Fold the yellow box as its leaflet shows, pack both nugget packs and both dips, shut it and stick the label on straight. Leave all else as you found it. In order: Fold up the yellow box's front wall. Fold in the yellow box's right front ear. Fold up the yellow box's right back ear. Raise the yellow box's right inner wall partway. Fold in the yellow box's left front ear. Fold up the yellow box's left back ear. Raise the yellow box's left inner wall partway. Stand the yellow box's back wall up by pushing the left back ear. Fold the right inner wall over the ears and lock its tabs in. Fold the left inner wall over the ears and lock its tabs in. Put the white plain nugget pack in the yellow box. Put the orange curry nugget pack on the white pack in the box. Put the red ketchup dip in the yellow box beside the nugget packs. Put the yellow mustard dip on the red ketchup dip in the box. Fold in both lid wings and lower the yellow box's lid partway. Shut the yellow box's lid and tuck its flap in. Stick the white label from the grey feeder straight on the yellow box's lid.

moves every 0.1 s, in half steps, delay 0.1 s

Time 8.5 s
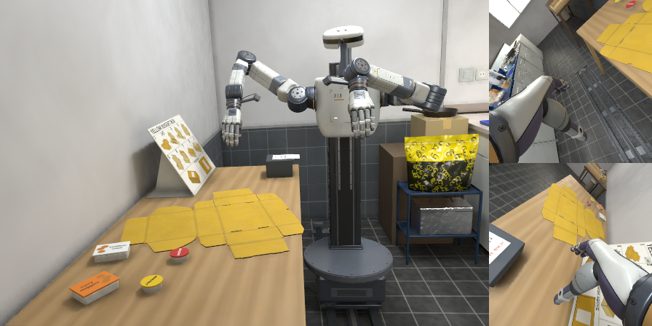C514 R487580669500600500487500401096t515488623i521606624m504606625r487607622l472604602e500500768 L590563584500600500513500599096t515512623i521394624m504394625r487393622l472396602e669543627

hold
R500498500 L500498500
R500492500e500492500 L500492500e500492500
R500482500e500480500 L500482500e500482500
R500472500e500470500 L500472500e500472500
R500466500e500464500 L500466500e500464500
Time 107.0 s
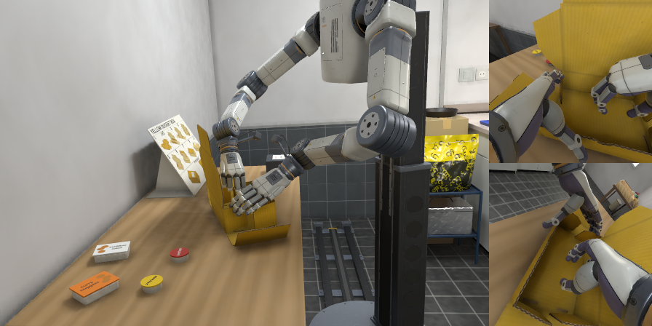C514 R489601562499600506517506402039t515520625i524571625m507577625r490541566l479539560e506522655 L499603538456581539571504571096t513536606i523369605m504370608r487369605l469375583e575542467

R486446578483498496500t500503500m500495500e525462586 Lt500499501i494509506
R483464592474498497500t501504499i500497499m500498499
R482480598465498495500t500502500i500499500m500498500 Lt500499501
R478494605461498494500t501506498i500497499m500497499r500500499l500500499 L498514498502498496500
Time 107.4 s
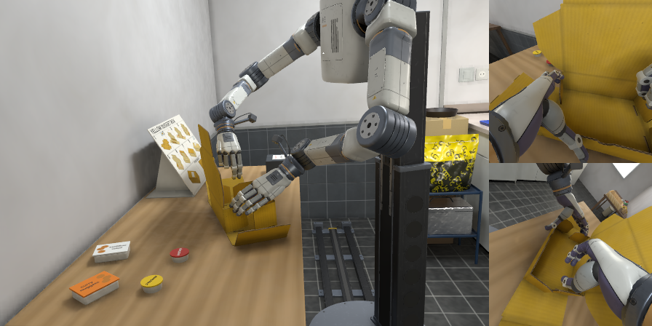C514 R486588576500600496518496402027t515526624i524567625m507569625r490541566l479539560e510514671 L499603538455581539571505571096t514536606i522369606m504370608r487369605l469375583e575542467

R478500605461498496500t500499500i500501500m500499500r500499500l500501500 Lt501499501i494509505
R478508605461498496500 Li494509505
R476514605461496496500i500502501
R474524603461496496500m500500501
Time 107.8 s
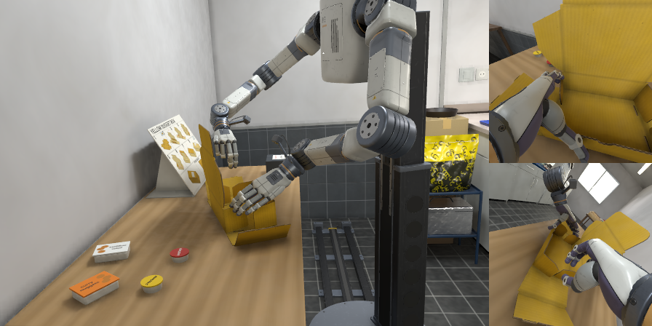C514 R483587597504595469519469407025t515527624i524567625m506567625r490540566l478539560e524515686 L499603538455581538570506571096t515536606i521370607m504370608r487369605l469375583e575542467

R475534597463498496500
R479554576467498495500 Lt500499500
R483572556474498497500l500499500 Li494509505
R491558527484498498500
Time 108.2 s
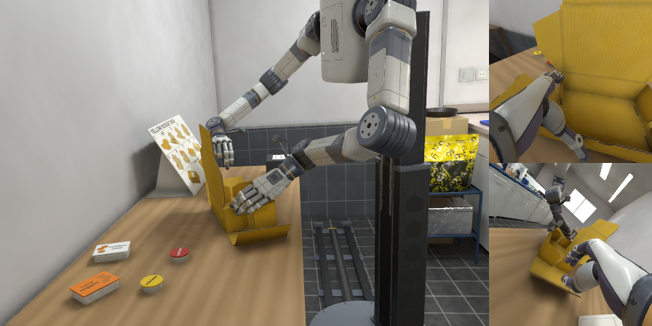C514 R478592616507583445520445419026t515526624i524568626m507567626r490540566l478540560e529522684 L499603538455581538570506571096t515536606i521370607m504370608r487369605l469375583e575542467

R495530509
Rr500501500
hold
Lt500498502
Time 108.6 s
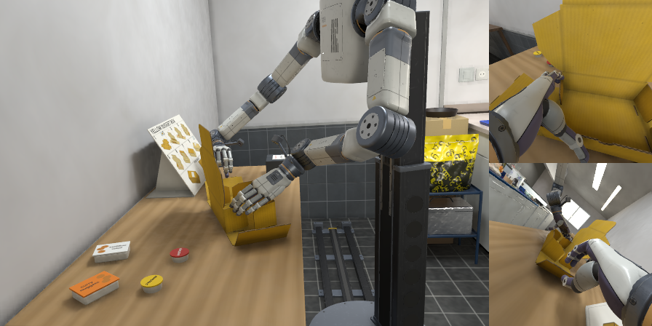C514 R477599619508579439520439423026t515526624i524567626m507567626r490540566l478539560e527528677 L499603538455581538570506571096t515537605i521370607m504370608r487369605l469375583e575543468

R498502498
Rt500503501i500496500m500496500
R494512484502498500500t500504501i500494500m500494500 L500514496504502496500i495509506
R489526469504496500500t500505500i500494500m500494500 L502514496504506496500
R490534461t500506500i500494500m500494500 L503514494503508494500
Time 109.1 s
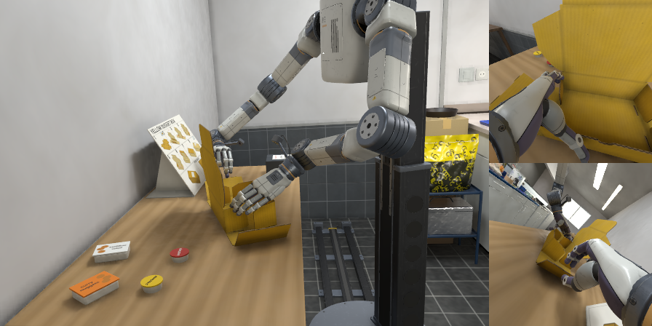C514 R477600619508579440520439423021t515528625i524564626m507564626r490540566l478539560e526528676 L499603538454580538570506571096t515536606i521370607m504370608r487369605l469375583e575542467

R499534466t500506500i500494500m500494500 L503514494503508494500
R502526478502500500500t500505500i500494500m500494500
R503518486t500506500i500494500m500494500 L504512498i494510505
R499510492t500506500i500494500m500494500 L502512498
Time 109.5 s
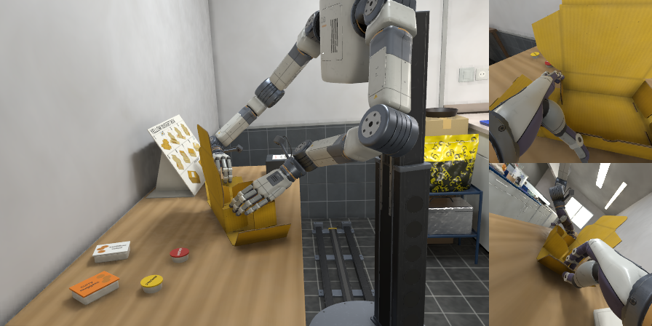C514 R477606612510580441521441422006t515535625i524557626m507556626r490540566l478539560e524532669 L500603537456580540574507567096t515536607i522369607m504370608r487369605l469375583e576541466

Rt500506499 Li494510505
R500498498502500500500t500509497i499495498m499496498r500500499
R500492496504500502500t502520492i497491496m499492495r500500497l501501498
R501478490510500503500t503529486i496487493m499487491 Lt499500500
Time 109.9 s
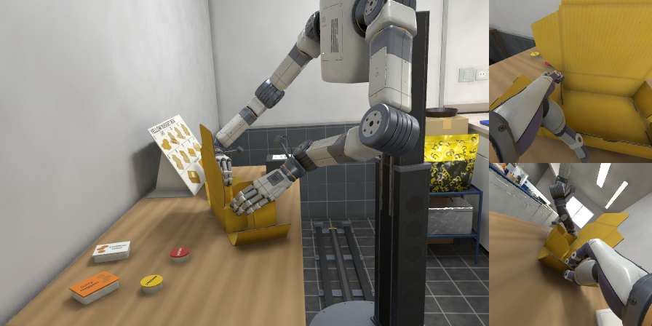C514 R477607611509581442521441422000t515538625i524552626m506552626r490541566l478539560e524532669 L500603537456580540574507567096t515536607i521371607m504370608r487369605l469375583e576541465

R502462482519500504500r500500497l501501497
R505446469527500505500t504527487r500500497
R510434457531500509500l500500498 Li494509505
R514432442533500509500r499500497l500500498
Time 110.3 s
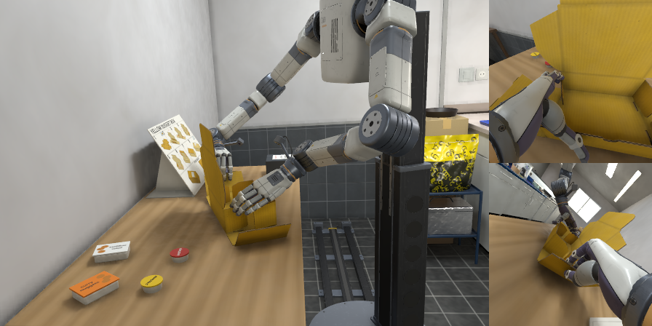C514 R478600608507588452523452415000t513539624i523551625m501551625r491541562l479540557e525526678 L500603537456580540573507567096t515536606i521370607m504370608r487369605l469375583e576541465

R517438432535500509500
R521450424535500509500i497487494m504486492r500501497l500501498 Lt501500500
R522458415535500509500
R521472411533500509500t505526488m503485491r500501498l500501498
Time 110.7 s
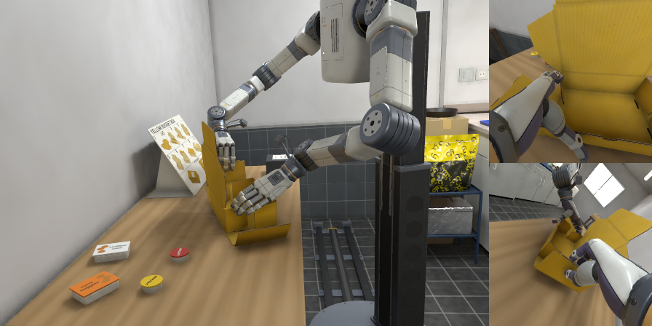C514 R481588596500597476526477406000t513540624i523552625m502553625r490541559l479540554e521514684 L500603537456580540574506567096t514536606i520370607m504370608r487369605l469375583e576541465

R521482409533500509500
R514492436523502506500
Rt503525488i497485493m499486491r500501499l500501498
R500502498 Li495510505
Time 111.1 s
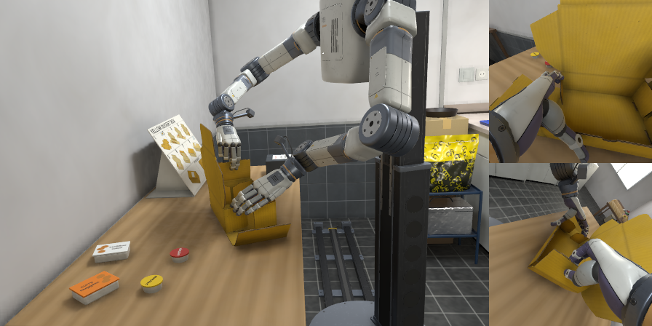C514 R485584580493600498527500404000t515541624i523553625m507553626r490542557l478541552e509510674 L500603537456580540574507567096t515536606i521370607m504370608r487369605l469375583e576541465

hold
Rt505525489m503484491r499501499
Li495509505
Rt505522490i499486494
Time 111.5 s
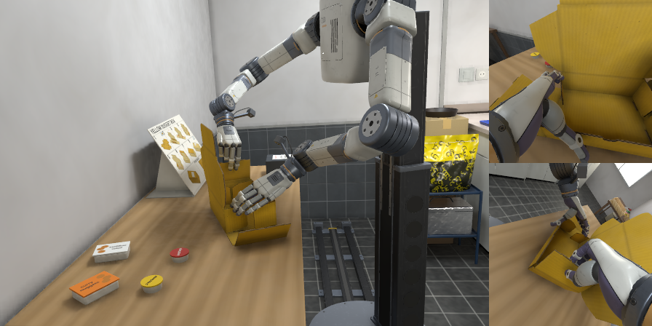C514 R485584581493600498526500404000t513541623i521553625m503553625r490543556l478542551e509510674 L500603537456580540574507567096t515536606i521371607m504370608r487369605l469375583e576541465

R496498504t501510496i500494497m499493496 L502512496505504491500i495508505
R493494515t498500500i499500500m496500500r501500500 L504512496505506491500
R487484535t498498500i499503500m496503500 L502512496505506491500
R481476554t499496500i499504500m497504500
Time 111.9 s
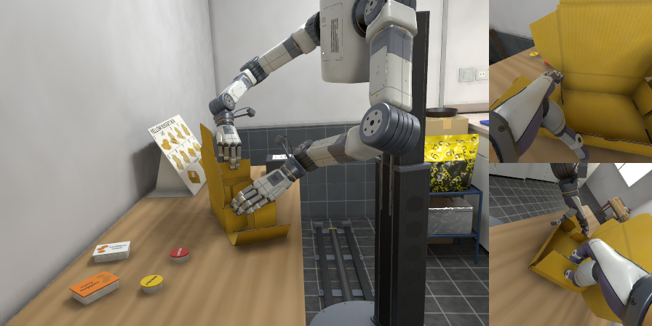C514 R485584582493600498526500403000t514539624i522553625m504554626r490543556l478542550e510509675 L500603537457581541575506566096t515536606i521370607m504370608r487369605l469375583e576540464

R480480566492500497500t501488500i500511500m499513500r500498503l501498502
R481494568479500492500t502478500i500516500m501518500r500497504l500499503
R481504568471500491500t502483500i502516500m502517499r499500505l500498505
R478506566467500491500i502512500m503510499r500499503l500499503
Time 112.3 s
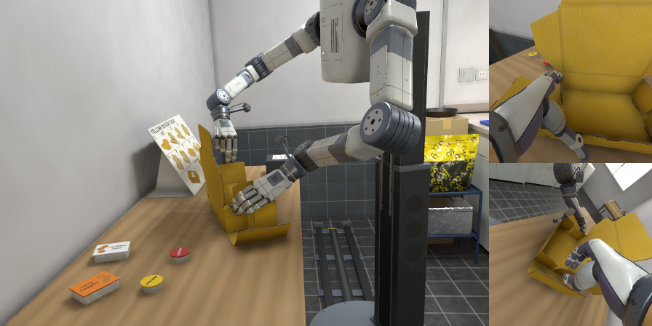C514 R482580594496600492526493404024t514527624i521565625m502567626r491541558l478541552e516506684 L500603537458581542576506565096t515536606i521370607m504370608r487369605l469375583e576540464

R478510564467500491500i502506500m503504500r500500502l501498503 Li495510506
R478512562467500491500r500500502l501499503 L502512498
R480522560467500491500r500500502 Li494510506
R481534556467500491500r500500502
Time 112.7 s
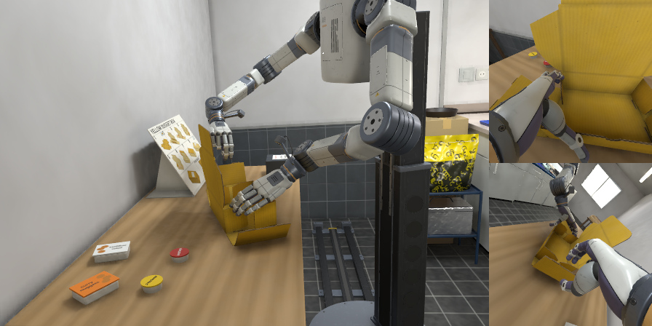C514 R478581606502595469525469408044t515517624i523576625m506577625r490541562l479539557e524509689 L500603537458581542576506565096t515536606i522370607m504370608r487369605l469375583e576540464

R486552542467500491500r500500502l500500502
R490564525467500491500r500500502
R495552511477500494500
R496524504
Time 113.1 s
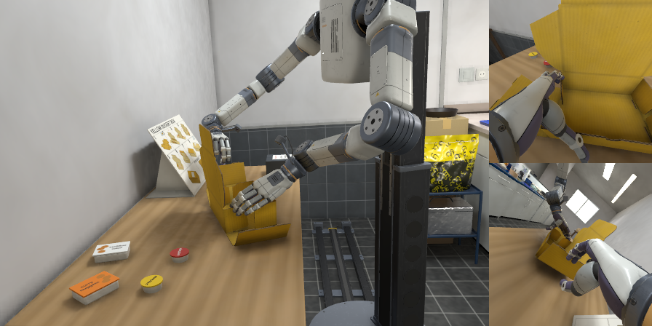C514 R476590615508584447522446419044t515517624i523576625m506577626r490541565l479539559e526519684 L500603537458581542576506565096t515536606i521370607m504370608r487369605l469375583e576540464

R498506500500500500500
R498502500
hold
Lt499500500
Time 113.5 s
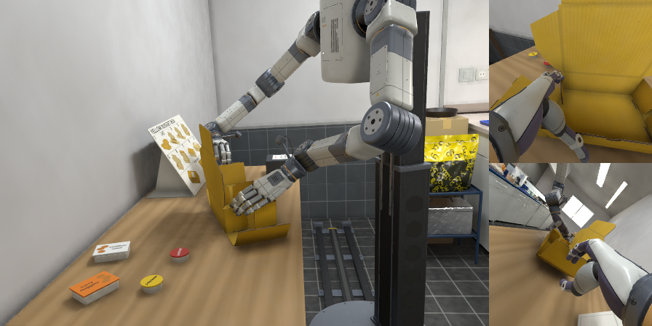C514 R476593615509582443521443421044t515517624i523576625m506577626r490541566l479539560e525522681 L500603537458581542576506565096t515536606i522370607m504370608r487369605l469375583e576540464

hold
hold
R498500498 Li493510505
hold
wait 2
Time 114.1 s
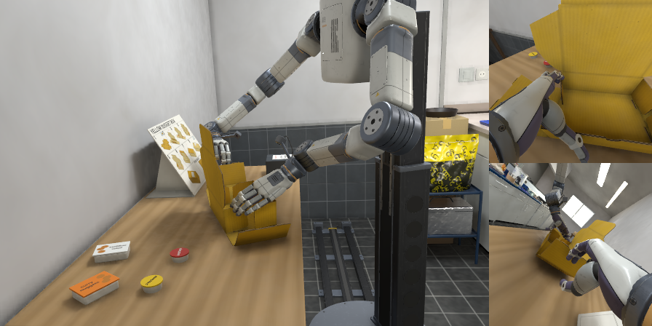C514 R475593615509582443521443421044t515517624i523576625m506577626r490541566l479539560e525522681 L500603537458581542576506565096t515536606i521371607m504370608r487369605l469375583e576540464

R502502478
R506504455 Li494509505
R512498437 Lt500499500
R515488432
